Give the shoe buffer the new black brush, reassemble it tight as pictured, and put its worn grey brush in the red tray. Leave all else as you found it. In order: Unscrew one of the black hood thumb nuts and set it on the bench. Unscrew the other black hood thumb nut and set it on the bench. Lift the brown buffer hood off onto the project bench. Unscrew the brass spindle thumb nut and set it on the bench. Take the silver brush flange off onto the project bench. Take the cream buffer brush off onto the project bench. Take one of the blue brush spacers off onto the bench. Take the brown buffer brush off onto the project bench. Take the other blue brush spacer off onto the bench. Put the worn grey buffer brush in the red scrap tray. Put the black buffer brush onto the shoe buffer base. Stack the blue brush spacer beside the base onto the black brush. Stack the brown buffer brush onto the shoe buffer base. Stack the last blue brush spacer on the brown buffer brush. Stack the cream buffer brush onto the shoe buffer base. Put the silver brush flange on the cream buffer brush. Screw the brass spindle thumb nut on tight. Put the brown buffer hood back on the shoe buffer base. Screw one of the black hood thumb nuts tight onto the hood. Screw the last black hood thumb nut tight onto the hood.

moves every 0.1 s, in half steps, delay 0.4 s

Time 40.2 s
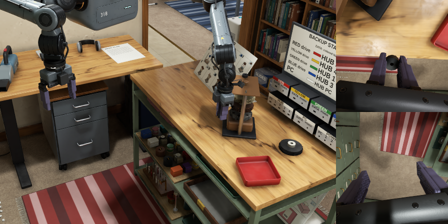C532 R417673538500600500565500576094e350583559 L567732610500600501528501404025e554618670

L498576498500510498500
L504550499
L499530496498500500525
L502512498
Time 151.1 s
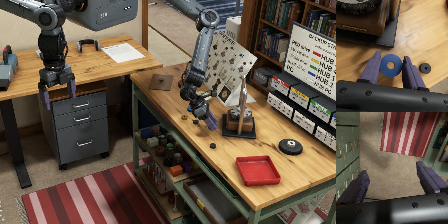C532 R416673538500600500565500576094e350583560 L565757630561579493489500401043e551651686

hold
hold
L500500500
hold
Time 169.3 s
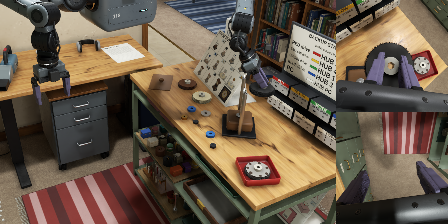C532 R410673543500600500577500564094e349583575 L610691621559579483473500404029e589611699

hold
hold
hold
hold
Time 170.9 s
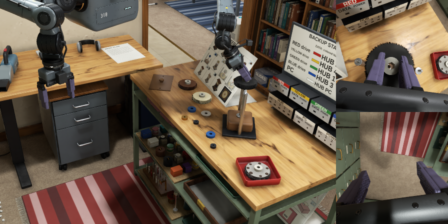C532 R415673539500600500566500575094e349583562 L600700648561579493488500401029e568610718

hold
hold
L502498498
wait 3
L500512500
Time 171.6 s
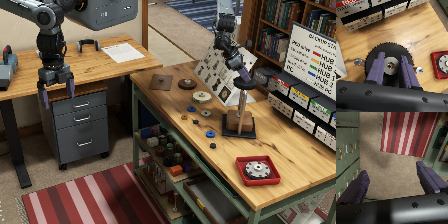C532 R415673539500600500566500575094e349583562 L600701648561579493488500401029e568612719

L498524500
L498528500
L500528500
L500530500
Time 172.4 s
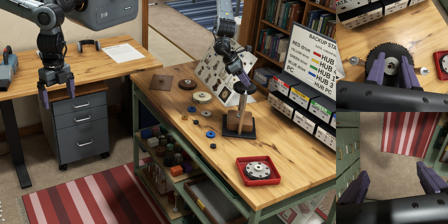C532 R415673539500600500566500575094e349583562 L600707648561579493488500401029e568615717

L500598500e493546477
L498590500e492540473
L498574500e493532477
L500550500
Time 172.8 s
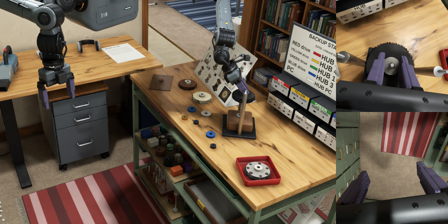C532 R415673539500600500566500575094e349583562 L600720648561579493488500401029e567620715

L500530500500500500527
L500516500
hold
hold
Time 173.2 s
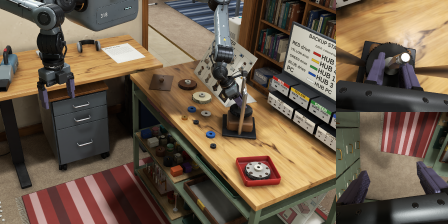C532 R415673539500600500566500575094e349583562 L600739648561579493488500401029e565629709

hold
hold
hold
hold
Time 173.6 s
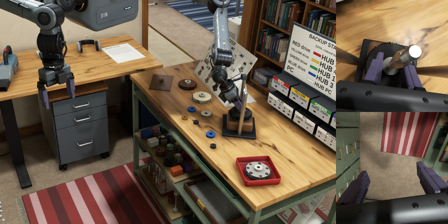C532 R415673539500600500566500575094e349583562 L600742648561579493488500401042e565632708

hold
L500476500500500500510
L500450500
L502424500
L500406500
L502398500e510448525
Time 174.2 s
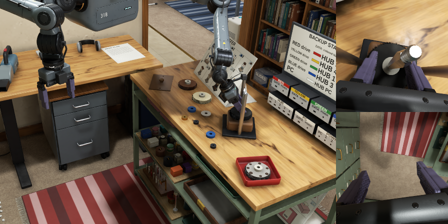C532 R415673539500600500566500575094e349583562 L600741648561579493488500401056e565632708

L500396498e509446519
L493396495e504454514
L480408491e502462502
L449456473e503482463
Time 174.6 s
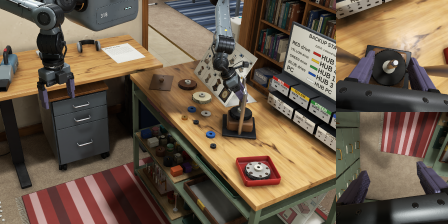C532 R415673539500600500566500575094e349583562 L600723648561579493488500401066e567624714

L419512455
L417564456
L432594466
L441608472500498500500
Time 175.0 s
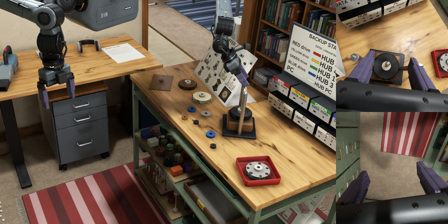C532 R415673539500600500566500575094e349583562 L597702646561579492488500401066e568614717

L443608472
L445608472e467566440
L448608473e461564443
L452608477e458566452
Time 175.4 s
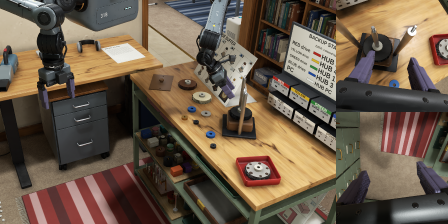C532 R415673539500600500566500575094e349583562 L580718638561579493488500401066e566621701

L461604482e458562460
L476582489e466546473
L491558495
L498530498
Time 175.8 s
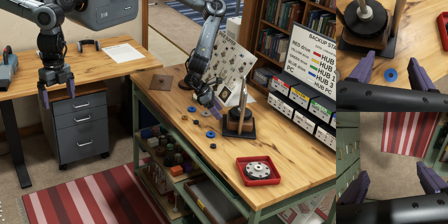C532 R415673539500600500566500575094e349583562 L569742631561579493489500401066e558637687

L500508500
L500500500
hold
hold
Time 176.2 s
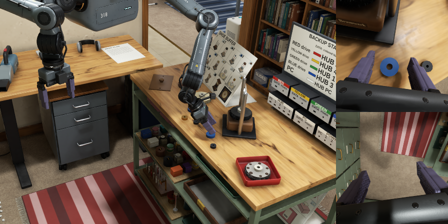C532 R415673539500600500566500575094e349583562 L564758629561579494489500401066e551648681

hold
L500518500
L500536502
L498536502
L500524500500500500460
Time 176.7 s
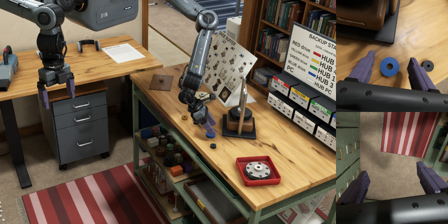C532 R415673539500600500566500575094e349583562 L564758629561579493489500401066e550648680

L500514500500500500460
L498506498500500500460
L500502500
L500500500500500500460
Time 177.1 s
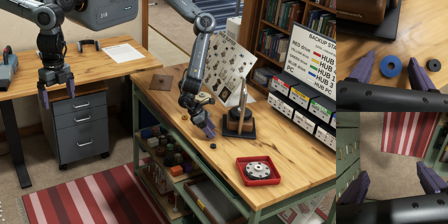C532 R415673539500600500566500575094e349583562 L564765630561579493489500401066e548651679

L500500500500500500460
L500500500500500500490
L500500500500500500490
L500500500500500500490
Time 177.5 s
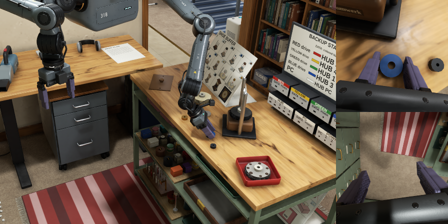C532 R415673539500600500566500575094e349583562 L564766629561579493489500401044e547652679

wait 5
L502476500
L504450501
L515422506
L524406513e545442530
L537396519e548432537
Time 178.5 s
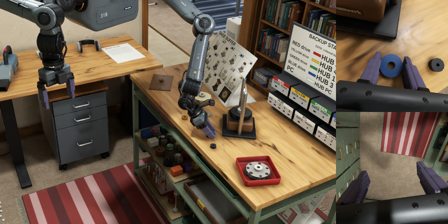C532 R415673539500600500566500575094e349583562 L564766630561579493489500401043e547652679

L548394523e545432546
L551394527e542430550
L550392525
L550392525500500500500
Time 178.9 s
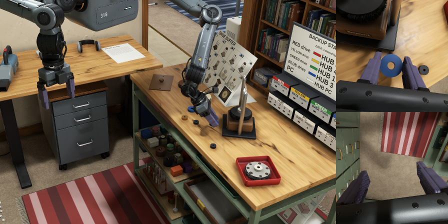C532 R415673539500600500566500575094e349583562 L568748631561579493488500401043e554643684

L552394527
L557398530
L563408531
L572444536e508460566
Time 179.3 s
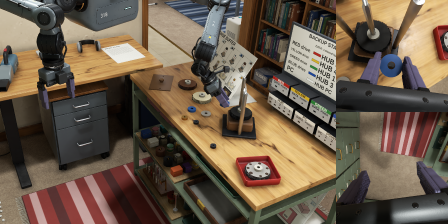C532 R415673539500600500566500575094e349583562 L578724637561579493488500401043e563628695

L574484537e505480560
L548518525
L518532510
L500526500
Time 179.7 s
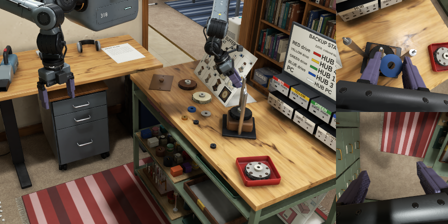C532 R415673539500600500566500575094e349583562 L592703643561579493488500401043e568615710

hold
hold
hold
L500510500
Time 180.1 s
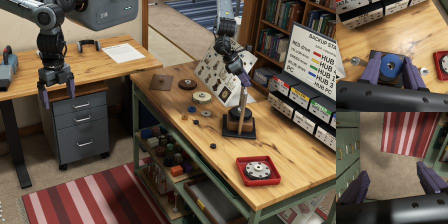C532 R415673539500600500566500575094e349583562 L600706648561579493489500401043e568614718

L500520500
L498526500
L500528500
L500542500500502500500
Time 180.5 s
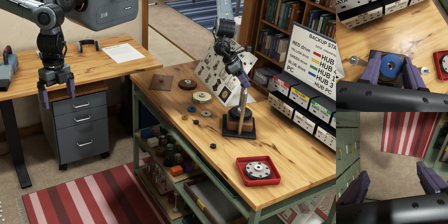C532 R415673539500600500566500575094e349583562 L600707648561579493488500401043e568615718

L500558498
L498576500
L498588500e494536475
L500578500
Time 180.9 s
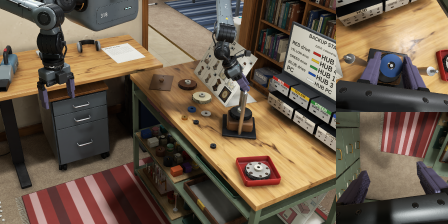C532 R415673539500600500566500575094e349583562 L600713648561579493488500401043e568617717

L500558500
L498542500
L498528500500500500523
L500514500
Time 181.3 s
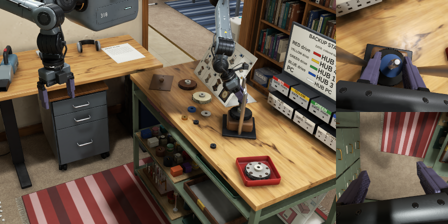C532 R415673539500600500566500575094e349583562 L600731648561579493488500401043e567625712

hold
hold
hold
hold
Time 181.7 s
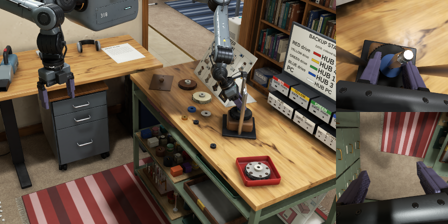C532 R415673539500600500566500575094e349583562 L600739648561579493488500401043e565630709

hold
hold
hold
L500474500500500500490
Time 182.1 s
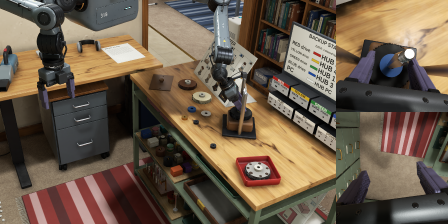C532 R415673539500600500566500575094e349583562 L600739648561579493488500401066e565630709

L500444500
L504414499
L502398500e510448527
L502390500e507444521
L499392504
L484408529501498506500
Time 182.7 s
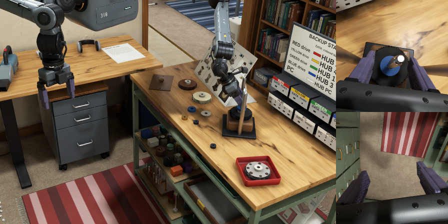C532 R415673539500600500566500575094e349583562 L600731648561579493488500401066e566627711

L466432558502498514500
L450480584503500518500
L438524602503500520500
L432550611505500519500e476510595
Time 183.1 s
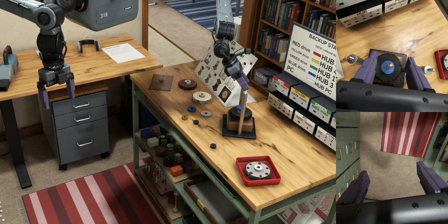C532 R415673539500600500566500575094e349583562 L599707649560579492488500401056e568616718

L433556609503500520500e468510596
L435556607503498520500e462514597
L435556609503498522500e454510596
L435554607503500520500
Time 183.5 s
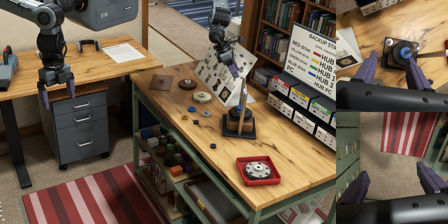C532 R415673539500600500566500575094e349583562 L587705668550587494488500401056e565613736

L435554607503500520500
L433554607501500520500
L435554605501500520500
L433554607503500520500
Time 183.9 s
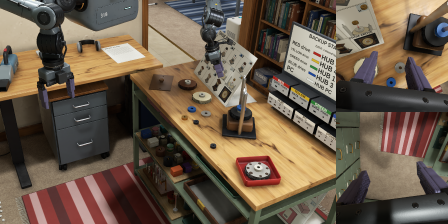C532 R415673539500600500566500575094e349583562 L573718692536593496489500401056e557615757

L435552607503500520500
L435552607501500520500
L437554606501500520500
L440560600503500518500e495488507
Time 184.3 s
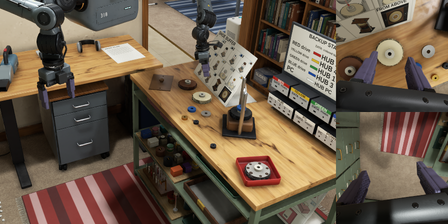C532 R415673539500600500566500575094e349583562 L558730716521598498489500401056e543615776

L448564587502498516500e517500489
L466562554501498510500e531518477
L483556525501500504500e532528473
L495534507
